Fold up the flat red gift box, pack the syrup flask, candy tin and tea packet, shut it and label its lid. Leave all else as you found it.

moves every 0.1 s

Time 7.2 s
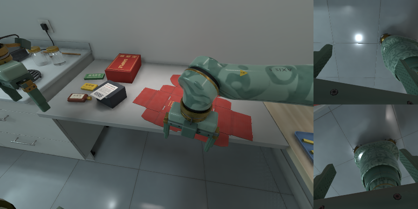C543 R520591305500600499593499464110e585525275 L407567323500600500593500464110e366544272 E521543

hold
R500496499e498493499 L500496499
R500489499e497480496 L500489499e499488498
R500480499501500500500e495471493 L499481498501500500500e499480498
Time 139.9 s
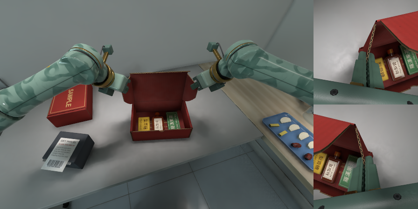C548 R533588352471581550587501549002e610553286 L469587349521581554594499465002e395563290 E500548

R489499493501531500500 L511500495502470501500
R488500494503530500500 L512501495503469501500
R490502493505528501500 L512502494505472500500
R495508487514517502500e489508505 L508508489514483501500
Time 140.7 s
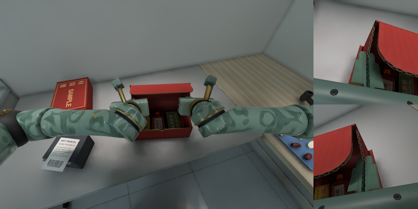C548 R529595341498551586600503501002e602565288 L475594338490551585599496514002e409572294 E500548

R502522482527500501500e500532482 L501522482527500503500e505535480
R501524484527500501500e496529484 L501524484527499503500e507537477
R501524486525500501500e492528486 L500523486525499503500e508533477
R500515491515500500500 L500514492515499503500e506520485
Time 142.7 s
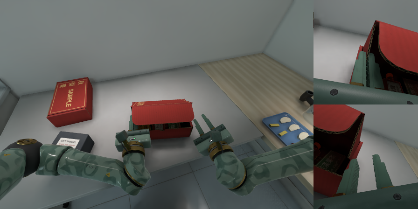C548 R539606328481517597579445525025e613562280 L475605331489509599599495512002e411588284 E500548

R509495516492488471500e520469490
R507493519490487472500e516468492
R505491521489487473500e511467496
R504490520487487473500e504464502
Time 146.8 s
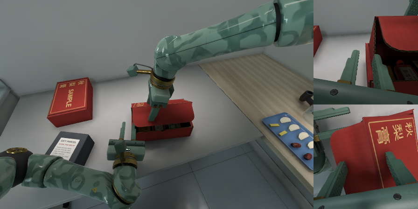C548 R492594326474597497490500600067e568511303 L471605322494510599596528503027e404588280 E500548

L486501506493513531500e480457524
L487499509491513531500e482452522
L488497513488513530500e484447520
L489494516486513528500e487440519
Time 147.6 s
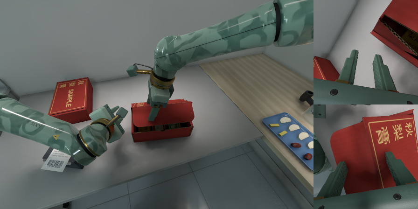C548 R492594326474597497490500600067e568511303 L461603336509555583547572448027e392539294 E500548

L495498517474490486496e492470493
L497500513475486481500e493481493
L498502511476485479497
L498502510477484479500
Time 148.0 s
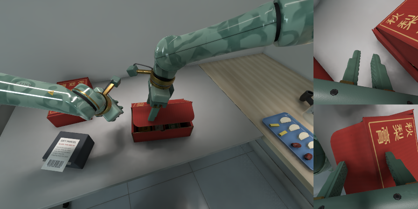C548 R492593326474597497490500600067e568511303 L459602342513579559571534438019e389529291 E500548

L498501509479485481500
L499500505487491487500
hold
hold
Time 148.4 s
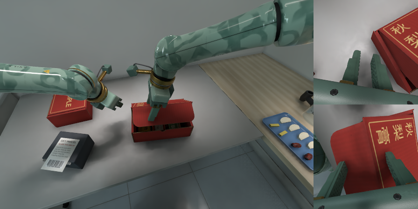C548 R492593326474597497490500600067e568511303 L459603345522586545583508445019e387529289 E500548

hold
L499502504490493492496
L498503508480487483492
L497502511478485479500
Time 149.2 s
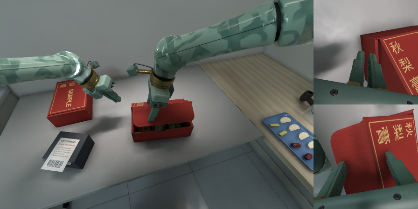C548 R492593326474597497490500600067e568511303 L457604352550586514587452485007e387536290 E500548

L510510522480485480493
L523517528488491488500e533534520
L538523531495497495500e547536523
L550524520499499499500e547530520
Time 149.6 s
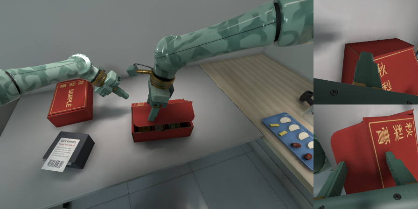C548 R493594326474597497490500600067e568511303 L464610362564577506576436507000e401550298 E500548

R501501500501500500500 L554521506
R500505502509500501500 L543514495
R499509505516500501500 L528507491
R498511508519500502500 L514503493
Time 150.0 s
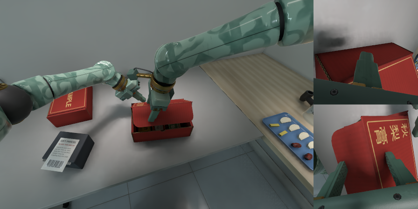C548 R492596328473596509490489599067e567509302 L484618364564576506576436508000e412556302 E500548

R498512511519500502486e490490497
R499512511519500502500e494501501
R499510509517500501500e499509504
R500506506511500501500e499508503
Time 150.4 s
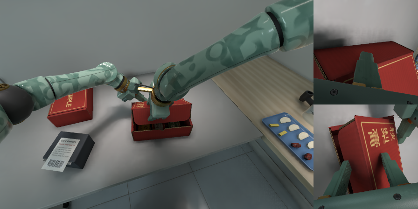C548 R492601332471590533491463592054e565508302 L486619364564577507576436508000e413556302 E500548

R500503503506500501500e499506502
R501506500506500500500
R501509498508500500500
R501512497508500500500
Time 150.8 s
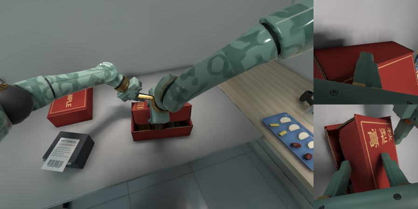C548 R492603331470586542491454588054e565511303 L486618364564577507576436508000e413556302 E500548

R501512497506500501503
R501512496
R500511497
R500508498
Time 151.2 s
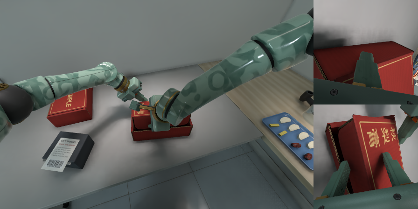C548 R492607329469583546492449586058e565516305 L485618363564577507576436508000e412556302 E500548

hold
hold
hold
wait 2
R501502499493501497500e498496500
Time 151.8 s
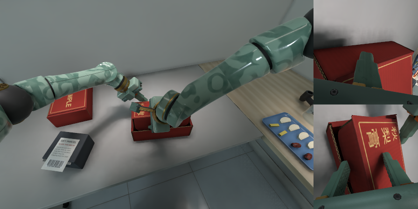C548 R492608329469583547492449586058e565517305 L486618363564577507576436508000e412556302 E500548

R501502498486501496504e498495500
R501501497483501496500
R501501496482501496509
R500501495482501496500
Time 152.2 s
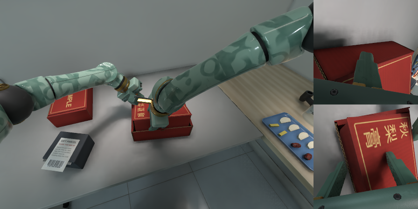C548 R492609328475593527491470595069e563514304 L486619363564577506576436508000e413556302 E500548

R500502494483500497507
R500508492485500498500
R501512492487500498504
R501516493489500498500
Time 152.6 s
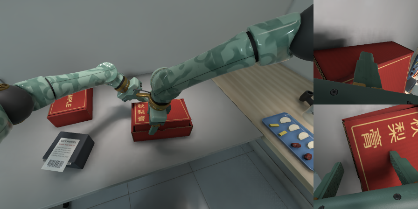C548 R492611325478597506491492599081e563519305 L486619363564577506576436508000e413556302 E500548

R501516496491500499500
R501511498
R501504499498500500500
hold
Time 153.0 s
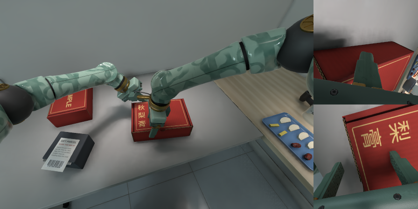C548 R493615324479598498491500600080e563524306 L486619363564577506576436508000e413556302 E500548

hold
R503490502 L489493501500499500500
R507481507499500500495 L477486502500498500500
R515480519498499500500 L466479499500498500500
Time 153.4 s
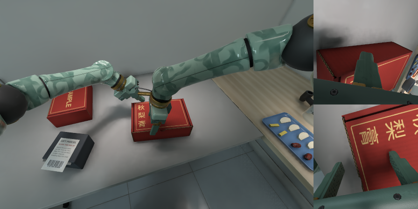C548 R494612326479598498491500600075e565523306 L481616364564577507576436509000e409554301 E500548

R523486529496498500475 L461475496
R528489535495498501500 L458473495
R529490536495499501460 L459474494500500500500e470483486
R528490535496499501460e506508500 L475484495
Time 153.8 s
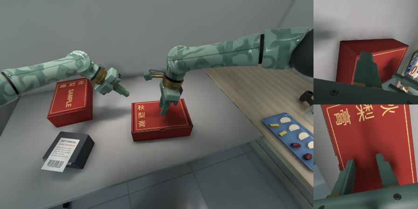C548 R503607338478597491488506599037e572527306 L465606362564577508576436510000e395548295 E500548

R530491531497500501479e506511501 L491494497
R538494515498506500500e525508495
R548498498499512500500e543498488 L501500500
R551499489500515500500
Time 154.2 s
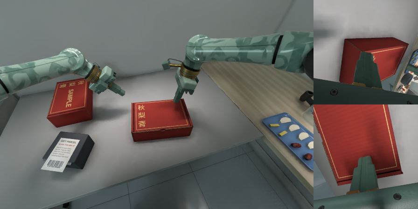C548 R521604347476596489496511599000e582529303 L461604361564577508576436510000e394547294 E500548

R551499487500516500500
R550500487500516499500
R551500488500516499500
R551500487500516500500e539495472
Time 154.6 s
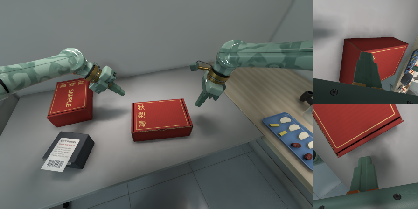C548 R543604342475597495520510598000e602527293 L461604361564577508576436510000e394547294 E500548

R548499488500515500500e534495472
R529499492500509500500 L500499499
hold
R500500500
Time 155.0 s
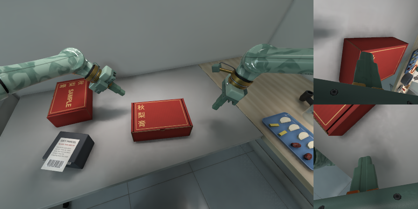C548 R556603338473596499534510594000e612525285 L461603361564577508576436510000e393547294 E500548

hold
hold
hold
B500499504
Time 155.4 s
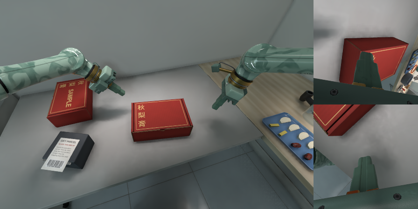C548 R556603338474596499533510594000e612525285 L461603361564577508576436510000e394547294 E500548

B499496514
B497492529
B495488544
B495484555
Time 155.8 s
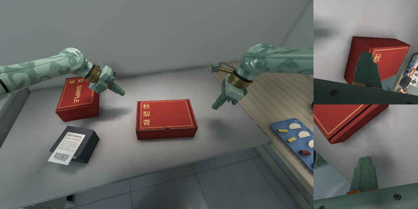C548 R556603338474596499533510594000e612525285 L461604361564577508576436510000e394547294 E500548

B494481564
B494480570
B494480573
B494481569
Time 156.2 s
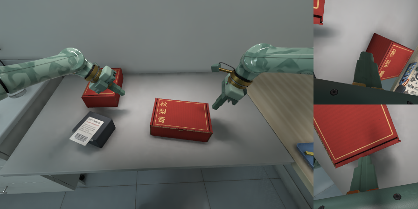C548 R556603338474596499533510594000e612525285 L461603361564577508576436510000e394547294 E500548

B494482564
B495484555
B496488543
B497492529
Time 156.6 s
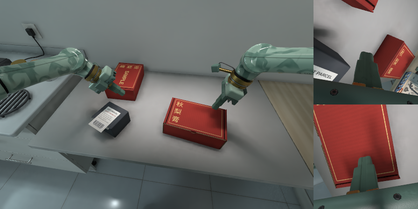C548 R556603338474597499533510594000e612525285 L461603361564577508576436510000e393547294 E500548

B499496514
hold
hold
hold
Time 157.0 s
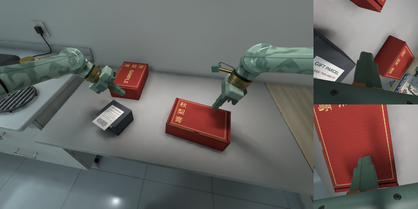C548 R556603338474597499533510594000e612525285 L461604361564577508576436510000e394547294 E500548

hold
L491500487513508508500
L483500475526516516510
L481499471531518519507
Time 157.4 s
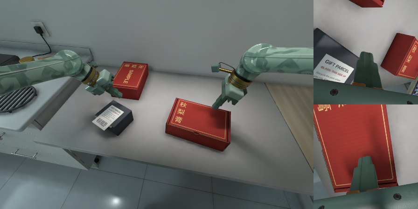C548 R556603338474596499533510594000e612525285 L457604356556581516583445489000e387544289 E500548

L482499473531518520510
L483500476531519520500
L485500478531519520500
L486501478531519520500
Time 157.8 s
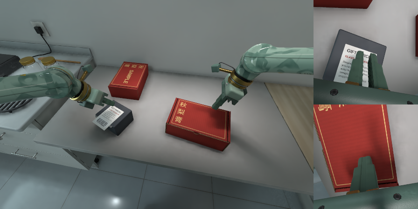C548 R556603338474596499533510594000e612525285 L450604345539582542585486449010e375542277 E500548

L486500478531519520505
L486499480532519520500
L486499481532519519500
L486499480532519519500
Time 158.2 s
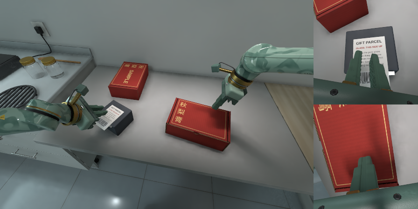C548 R556603338474596499533510594000e612525285 L445604337534568565567531433015e367547263 E500548

L486499479532518520505
L486499479532518520500
L486499479530518519500
L485500479529517518500
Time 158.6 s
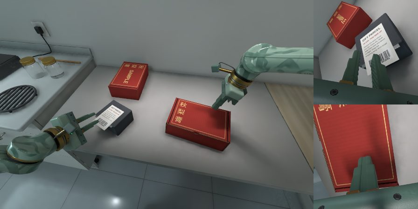C548 R556603338474596499533510594000e612525285 L438604327539541583530579447020e362549248 E500548

L485500478528517517506
L488505480527517517500
L491513484526516516500
L498521493520512512500
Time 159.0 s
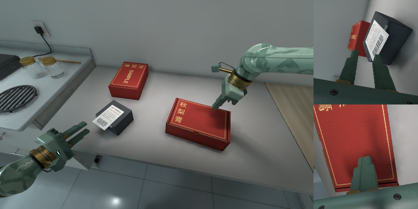C548 R556603338474596499533510594000e612525285 L432607319551518584498598480026e361549241 E500548

L507525505
L509519509502502501500
L505508505
L501501501
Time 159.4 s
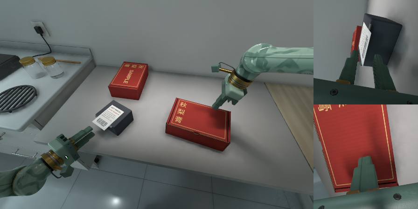C548 R556603338474596499533510594000e612525285 L435615321555514582493599488026e363556246 E500548

hold
hold
L502500503
L506500509
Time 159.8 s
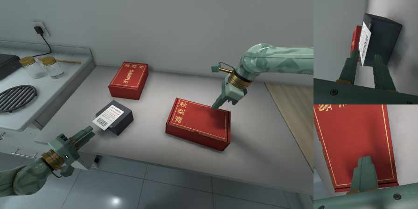C548 R556603338474597499533510594000e612525285 L435615321555514582493599488026e363556247 E500548

L509500513
L510500514
L510501513
L510500512
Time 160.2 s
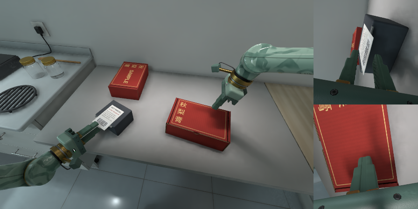C548 R556603338474597499533510594000e612525285 L439616327555514582493599488026e365559251 E500548

L507500509
L503500504
hold
hold
L500499499501500500474
